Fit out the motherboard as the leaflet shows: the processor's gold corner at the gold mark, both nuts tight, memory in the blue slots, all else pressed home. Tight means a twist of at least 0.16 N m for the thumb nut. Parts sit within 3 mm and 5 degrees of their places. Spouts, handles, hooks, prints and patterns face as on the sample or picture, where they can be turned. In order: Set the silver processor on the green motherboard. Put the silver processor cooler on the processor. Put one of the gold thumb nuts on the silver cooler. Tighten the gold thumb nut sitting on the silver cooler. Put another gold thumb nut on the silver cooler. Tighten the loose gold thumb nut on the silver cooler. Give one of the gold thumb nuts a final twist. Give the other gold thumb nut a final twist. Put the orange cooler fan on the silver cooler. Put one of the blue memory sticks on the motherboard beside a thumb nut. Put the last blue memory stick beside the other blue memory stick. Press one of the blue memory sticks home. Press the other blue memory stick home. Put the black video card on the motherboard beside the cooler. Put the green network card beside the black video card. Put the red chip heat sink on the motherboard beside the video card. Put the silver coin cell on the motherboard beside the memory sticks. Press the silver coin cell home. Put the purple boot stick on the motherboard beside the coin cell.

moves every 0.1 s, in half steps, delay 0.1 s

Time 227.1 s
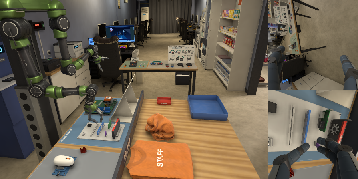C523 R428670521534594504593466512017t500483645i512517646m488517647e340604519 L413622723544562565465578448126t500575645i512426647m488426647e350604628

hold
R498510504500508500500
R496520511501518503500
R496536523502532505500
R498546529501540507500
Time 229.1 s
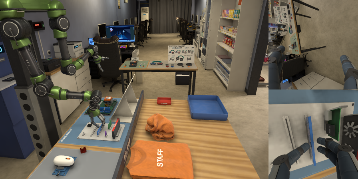C523 R428685527528596495595472484017t500483645i512517646m488517647e347603521 L413622723544562565465578449126t500575645i512426647m488426647e350604628

hold
hold
Rt500504500i500497500m500496500
Rt500505500i500496500m500495500
Rt500505500i500496500m500495500
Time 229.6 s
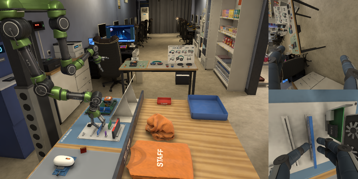C523 R428687527528596495595472484014t500484645i512516646m488515647e347603521 L413622723544562565465578449126t500575645i512426647m488426647e350604628

Rt500505500i500496500m500495500
Rt500505500i500496500m500495500
Rt500505500i500496500m500495500
Rt500499500i500496501m500500499
Rt500509496i500494498m500492497
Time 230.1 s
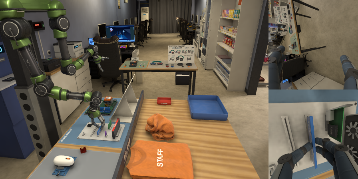C523 R428687527528596495595472484004t500489646i512511647m488510648e347603521 L413622723544562565465578449126t500575645i512426647m488426647e350604628

Rt500526485i500482491m500479490
Rt500538471i500471481m500469481
Rt500540467i500468479m500466478
Rt500539469
Rt500537470
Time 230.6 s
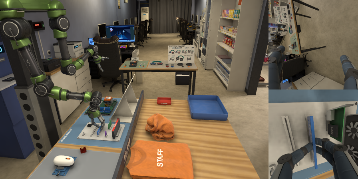C523 R428687527527596495595472484000t500493644i512509646m488509646e347603521 L413622723544562565465578449126t500575645i512426647m488426647e350604628

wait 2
R498486499
R499472502500498500500
R496462516500488500500
R493464533500476500500
R490474552500462500500
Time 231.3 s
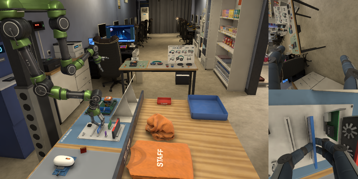C523 R428683528528596496595472487000t500493644i512509646m488509646e346603521 L413622723544562565465578449126t500575645i512426647m488426647e350604628

R489484562500454500500
R488490567500450500500
R487494568500450500500t500537472i500468479m500465478
R489494569500450500500
R489494569500448500500
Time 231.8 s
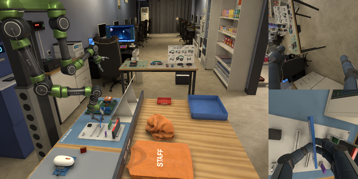C523 R427680541527596505594472518000t500493644i512509646m488509646e345603522 L413622723544562565465578449126t500575645i512426647m488426647e350604628

R489494569499448502500
R489494569499448502500
R489494569502448501500
R489494569502448501500
R489494569502450501500
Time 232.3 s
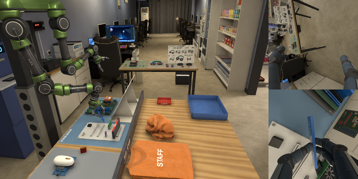C523 R425679555523596514582473550000t500493644i512509646m488509646e347603525 L413622723544562565465578449126t500575645i512426647m488426647e350604628

R489494569500450500500
R489496569500450500500
R489494569500448500500i500467478m500465477
R489494569500448500500
R489494569500448500500
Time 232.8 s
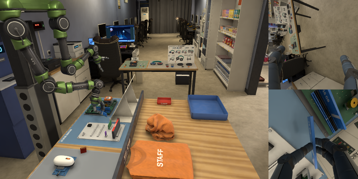C523 R423678570517596521559473576000t500493644i512509646m488509646e350602530 L413622723544562565465578449126t500575645i512426647m488426647e350604628

R491494570500448500500
R491494570500450500500
R489498569500450500500
R490500568500452500500
R491512550500462500500
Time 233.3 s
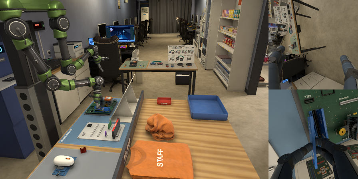C523 R421678584508597525529474592000t500493644i512509646m488509646e354600536 L413622723544562565465578448126t500575645i512426647m488426647e350604628

R494522531502476501500
R496522511
hold
hold
R496500498t500536473i500467477
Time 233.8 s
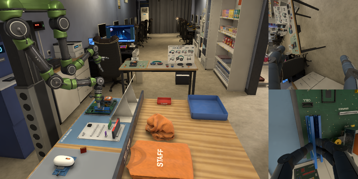C523 R420681590504596526516473595000t500493644i512509646m488509646e356599540 L413622723544562565465578449126t500575645i512426647m488426647e350604628

hold
hold
R498498499498500499500
R498500499
R496502498502500496500
R496508498507500495500
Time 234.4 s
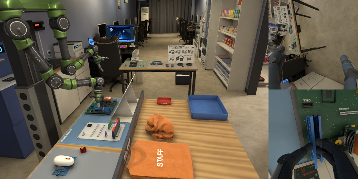C523 R420681590504597526516474595000t500493644i512509646m488509646e356599540 L413622723544562565465578448126t500575645i512426647m488426647e350604628

R495512497508500493500
R497516496
R498518499
R498520499
hold
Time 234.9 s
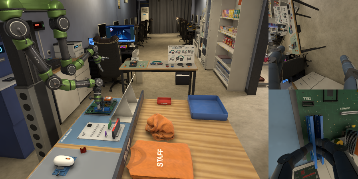C523 R420684590507595529515470594000t500493644i512509646m488509646e354599538 L413622723544562565465578449126t500575645i512426647m488426647e350604628

hold
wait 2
R497504501
R497502501t500528482i500474484m500472484
Rt500510495i500490496m500490496
R498502499t500499500i500501500m500501500
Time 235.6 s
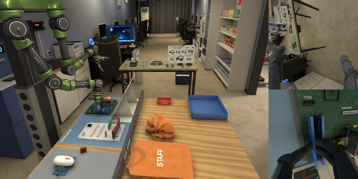C523 R420684590507595529515470594000t500492644i512509645m488509646e355599538 L413622723544562565465578449126t500575645i512426647m488426647e350604628

Rt500499500i500502500m500502500
Rt500498500i500504500m500503500
Ri500503500m500503500
R497500501
Rt500500499i500503501m500503501
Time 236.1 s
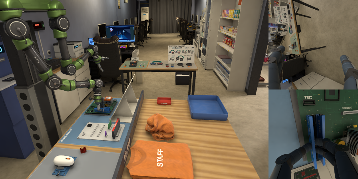C523 R420685590507595529515470594005t500488644i512510645m488510646e355599538 L413622723544562565465578449126t500575645i512426647m488426647e350604628

Ri500504501
Rm500504501
R499498502
Ri500505502m500505501
R499494502
R498482504i500505502m500505502
R498470504500502500500t500495501i500511502m500511502
